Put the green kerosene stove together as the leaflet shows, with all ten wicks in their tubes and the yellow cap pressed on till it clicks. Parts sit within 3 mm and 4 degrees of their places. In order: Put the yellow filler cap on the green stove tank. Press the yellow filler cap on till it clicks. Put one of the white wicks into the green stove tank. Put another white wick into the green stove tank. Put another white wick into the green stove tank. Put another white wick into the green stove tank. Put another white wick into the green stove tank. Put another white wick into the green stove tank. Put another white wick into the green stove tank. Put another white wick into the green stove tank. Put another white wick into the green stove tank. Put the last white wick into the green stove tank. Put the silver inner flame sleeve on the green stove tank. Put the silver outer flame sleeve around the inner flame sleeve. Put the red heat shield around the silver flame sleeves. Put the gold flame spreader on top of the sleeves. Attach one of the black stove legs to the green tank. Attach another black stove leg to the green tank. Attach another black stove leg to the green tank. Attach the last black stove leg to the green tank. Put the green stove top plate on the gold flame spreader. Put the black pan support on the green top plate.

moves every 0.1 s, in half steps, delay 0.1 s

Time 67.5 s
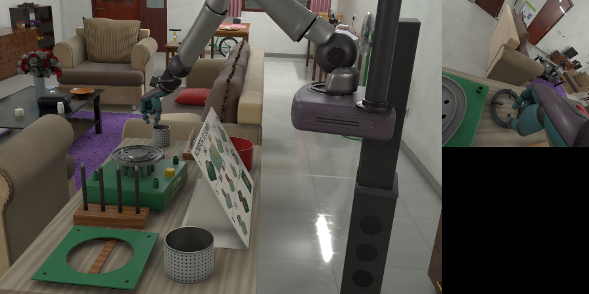C520 R441618639500600502412499547009t515529625i515564625m506543574r490540566l479539559e509495598

R586520578498448500500e578502656
R594522574498448500500e584508646
R598522572500448502500e576512622
R604522570498448500500
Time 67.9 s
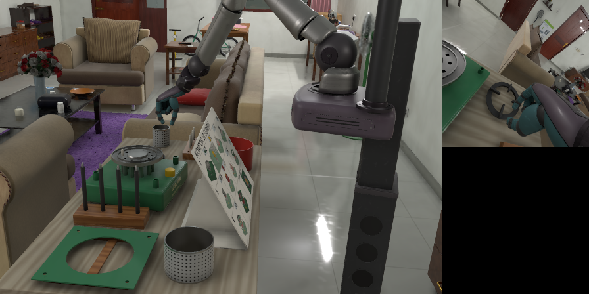C520 R452621650500600501403500524009t515529625i515564625m506543574r490540566l479539559e517495616

R606522568498448500500
R604524566498448498500
R602526562498452498500
R588542554498458498500
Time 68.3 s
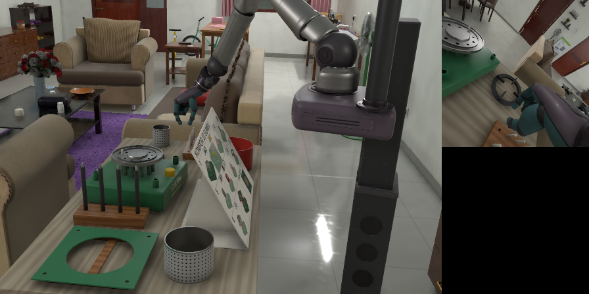C520 R469626662499600501400500493009t515529625i515564625m506543574r490540566l479539559e526499631

R570562542500468500500
R546576526500478500500
R526572514
R512554506500494500500
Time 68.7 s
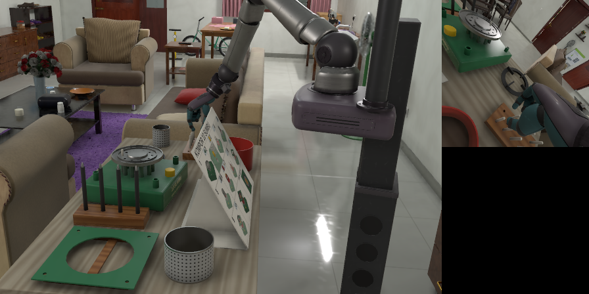C520 R477634667500600500402500480009t515529625i515564625m506543574r490540566l479539559e528506637

hold
R502514498
hold
hold
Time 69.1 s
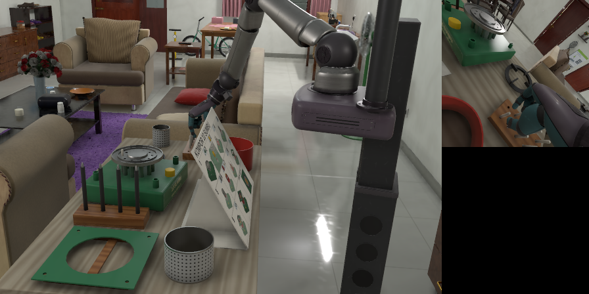C520 R478639668500600500402500478009t515529625i515564625m506543574r490540566l479539559e527511640

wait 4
R502498496
hold
hold
hold
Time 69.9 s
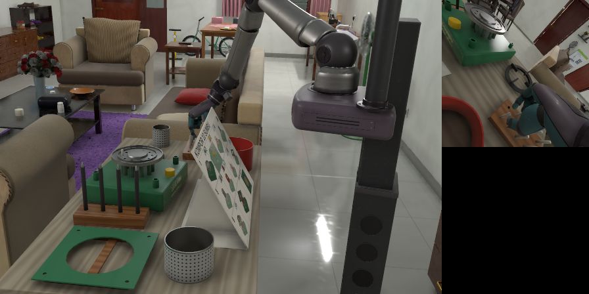C520 R478640668500600500402500478009t515529625i515564625m506543574r490540566l479539559e527512640

hold
R500508498t499506499i500496500
R500516498500498498500
R500524498t500506500i501496500
R502524498t500504500i500495500
R502518498500500500500t500503500i500496500
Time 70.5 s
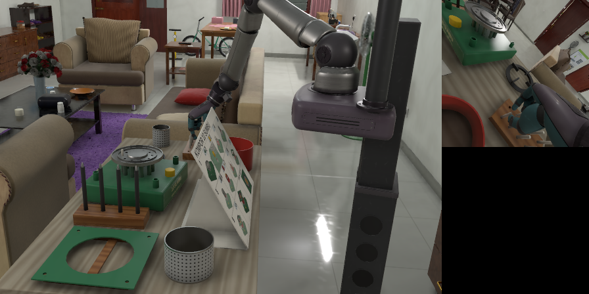C520 R478642668501600500403501477001t515535624i516560625m506543574r490540566l479539559e526514641

Rt500504500i500495500
Rt500504500i500495500
Rt501502499i501497499
Rt501506497i501493497m501500498r500500498l500500498
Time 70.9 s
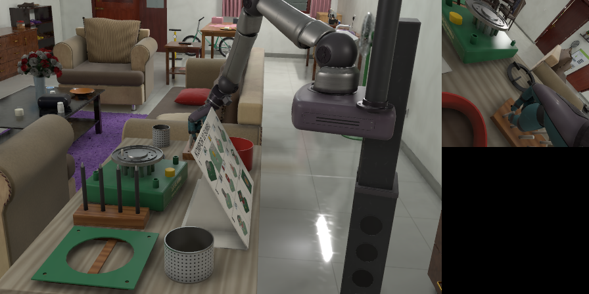C520 R478644668500600500403500477000t515538625i516556626m506543574r490540566l479539559e526515641

Rm501500497r500500497
Rt501508498i501493498m500500497l501500497
Rm500500497r500500497
R502494498m500500497r500500497l501501498e506498504
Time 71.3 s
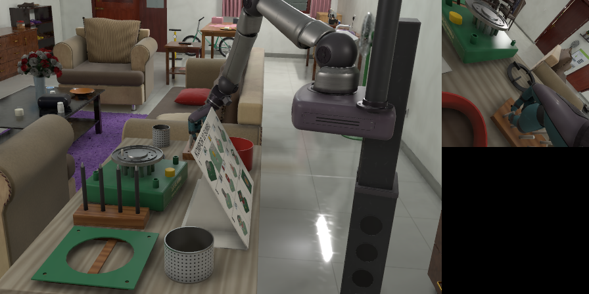C520 R478644668500600500403500477000t515538624i516555625m507543571r490540563l479539557e526515641

R502482498m500500497l500500498
R500464498m500500497r500500497l500500498
R500440496
R494422490500498500500m500500497r500501498l500501498
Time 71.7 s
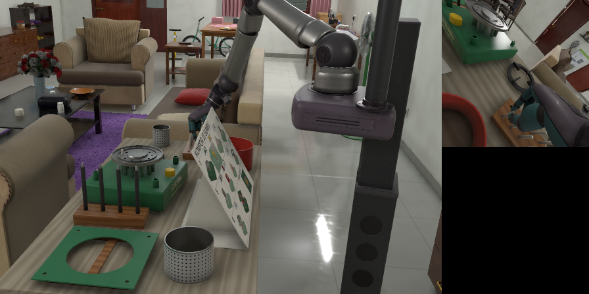C520 R478642668500600500403500477000t515538624i516556626m506543568r490540560l479540554e527513641

R480408472500494500500
R460402448500490502500
R438410422498484502500m500501499r500501499l500501499
R424424404498480502500e480448436
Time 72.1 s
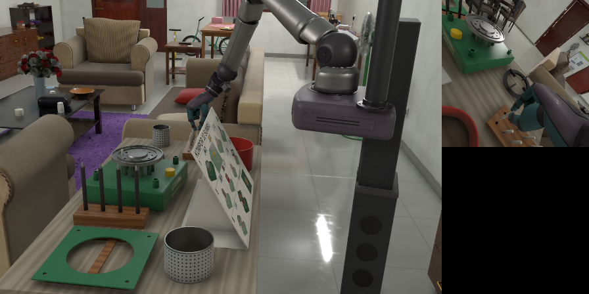C520 R474628663500600500403500474000t515538624i516556626m506544565r490541558l478541553e526501632

R416438394498478502500
R412448388498478502500
R410452386498476504500
R408454386498476504500
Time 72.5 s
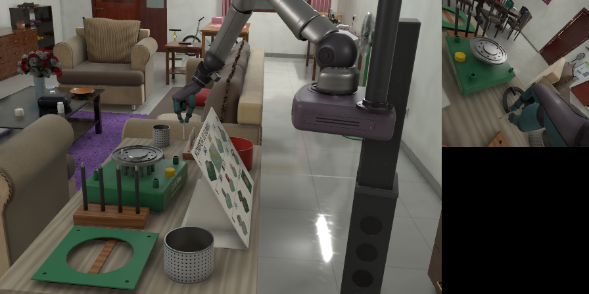C520 R462618647499600499407499464000t515538624i516556626m506545564r490541558l478541552e522495622

R408456386498476504500
R408454386498476502500e468490440
R410454384498476502500
R410454384498476504500
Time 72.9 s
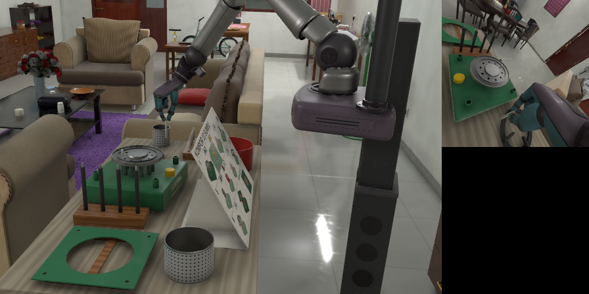C520 R449612632498600498412497453000t515538624i516556626m506545564r490541558l478541552e518494615

R410456384498476504500
R410456386498478504500
R414462394498478504500
R422474402498480504500
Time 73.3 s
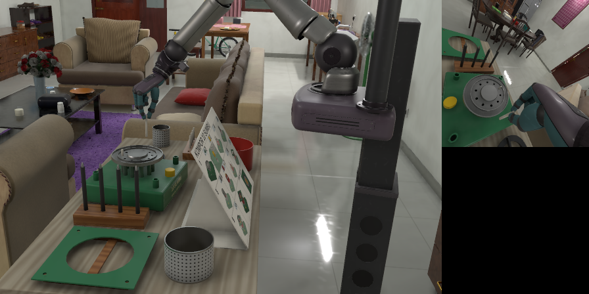C520 R433605611496600497419495441000t515538624i516556626m506545564r490541558l478541552e512494603

R440504422498484502500e464532474
R456534444500488502500e464544490
R476554468
R488554486
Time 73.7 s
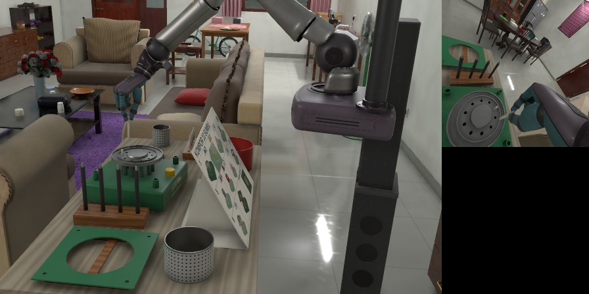C520 R424606599496600496425494434000t515538624i516556626m506545564r490541558l478541552e507499599

R498538496
hold
hold
hold
